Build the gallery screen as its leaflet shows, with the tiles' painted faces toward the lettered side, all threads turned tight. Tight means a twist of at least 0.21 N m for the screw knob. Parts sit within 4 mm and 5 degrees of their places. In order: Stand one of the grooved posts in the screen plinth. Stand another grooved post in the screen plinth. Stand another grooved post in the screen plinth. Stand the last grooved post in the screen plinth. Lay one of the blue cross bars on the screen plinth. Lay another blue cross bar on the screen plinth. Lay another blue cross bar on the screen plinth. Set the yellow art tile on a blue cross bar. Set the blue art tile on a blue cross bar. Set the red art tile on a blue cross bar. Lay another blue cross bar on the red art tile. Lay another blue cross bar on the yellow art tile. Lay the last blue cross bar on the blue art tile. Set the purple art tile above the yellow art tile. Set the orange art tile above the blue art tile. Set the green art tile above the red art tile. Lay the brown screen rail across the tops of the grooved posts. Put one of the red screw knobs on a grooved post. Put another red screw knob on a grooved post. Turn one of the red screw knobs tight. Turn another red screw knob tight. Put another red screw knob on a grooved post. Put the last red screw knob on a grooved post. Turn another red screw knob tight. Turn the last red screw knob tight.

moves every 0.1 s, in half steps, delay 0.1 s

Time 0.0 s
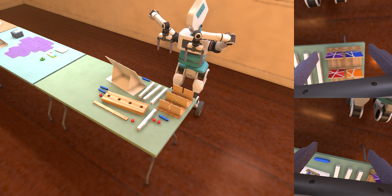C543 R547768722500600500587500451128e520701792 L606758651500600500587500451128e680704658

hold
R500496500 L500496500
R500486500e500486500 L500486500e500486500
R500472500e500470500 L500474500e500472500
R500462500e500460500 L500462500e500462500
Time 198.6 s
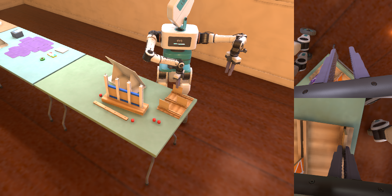C543 R576818635500600500556500583005e505727627 L670752598500600500534500406032e705705661

hold
hold
R500490500
R498478499
R488462496
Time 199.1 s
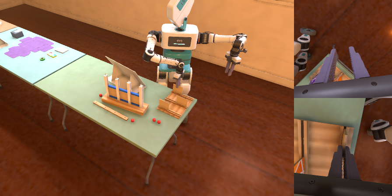C543 R576816635500600500556500583005e505725627 L670752598500600500534500406032e705705661

R473450492e466462504
R451442485500498500500
R432440480
R417444476502498501500
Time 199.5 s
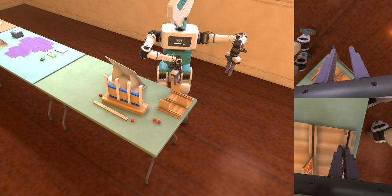C543 R566804632501600500555499583005e493717629 L670752598500600500534500406032e705705661

R410446472502496501500
R407448473
R407448473500498503500e415468553
R409448474500496503500e426470556
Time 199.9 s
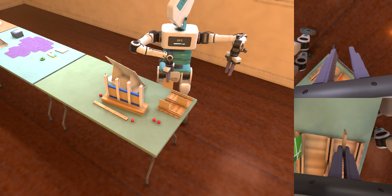C543 R548793626501600501554499584005e477712637 L670752598500600500534500406032e705705661

R409448474e430476560
R408448471500498500500e435484563
R408448471499498502500e445488561
R407448473500496503500e456488557
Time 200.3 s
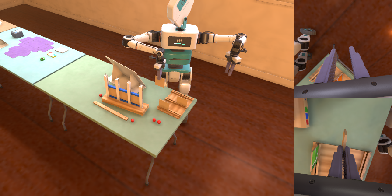C543 R528782620501600501552499586005e461707650 L670752598500600500534500406032e705705661

R407448473
R407448473
R407448473499498502500
R407448473499496502500
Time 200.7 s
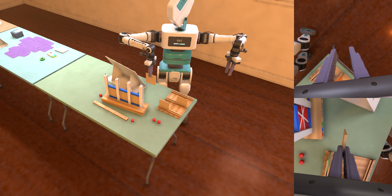C543 R505768614501600501550499587005e450706665 L670752598500600500534500406032e705705661

R408446471499496502500
R408448471
R407448473500496503500e494488518
R407448473e497484513
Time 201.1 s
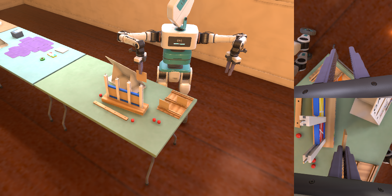C543 R487758608501600500548499588005e448705670 L670752598500600500534500406032e705705661

R408448471499498502500
R408448471499498502500
R410450472500496503500
R414458473
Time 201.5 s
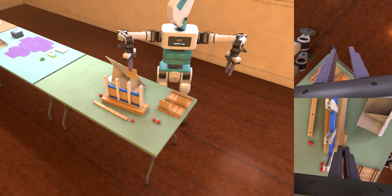C543 R464745602501600501545499589005e448702671 L670752598500600500534500406032e705705661

R423472475499498502500
R441496481498496503500
R461518488
R482528494e497502500
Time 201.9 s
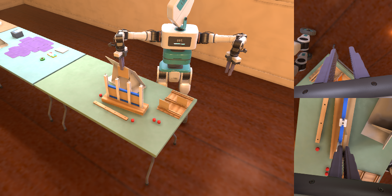C543 R451743598500600500543499590005e450701668 L670752598500600500534500406032e705705661

R494526498
R500516500500500500500
hold
R501500498
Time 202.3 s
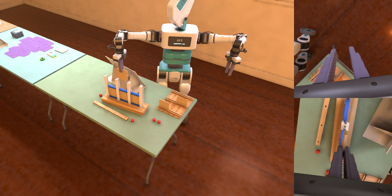C543 R450747598500600500543500590005e449702669 L670752598500600500534500406032e705705661

hold
hold
R500508500
R501518498
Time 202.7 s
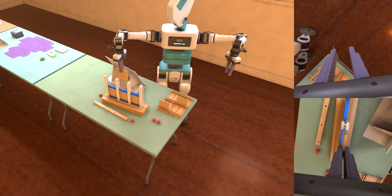C543 R450747597500600500543500590005e449702669 L670752598500600500534500406032e705705661

R500532500
R500548500500498500500
R500568500
R498584499498500499500
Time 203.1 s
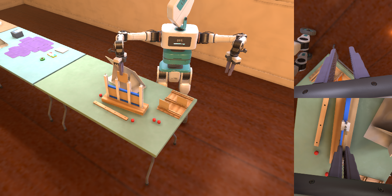C543 R450756597500600501542500591005e448705670 L670752598500600500534500406032e705705661

R500584500
R500574500
R500550500500500500500e498508503
R500526500
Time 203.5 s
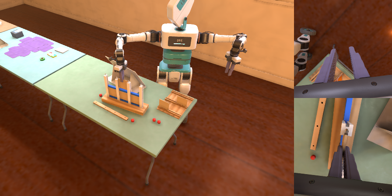C543 R450775597500600500543500590005e446711672 L670752598500600500534500406032e705705661

hold
R502502501
hold
hold
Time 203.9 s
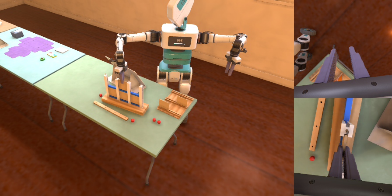C543 R450776597500600500543500590005e446711672 L670752598500600500534500406032e705705661

R500500500500500500525
hold
hold
hold
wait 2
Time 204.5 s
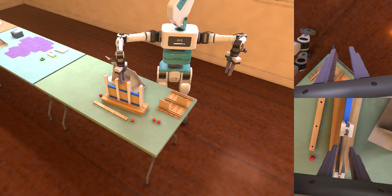C543 R450776597500600500543500590030e446711672 L670752598500600500534500406032e705705661

R498498499
R500488500
R500472500
R500448500
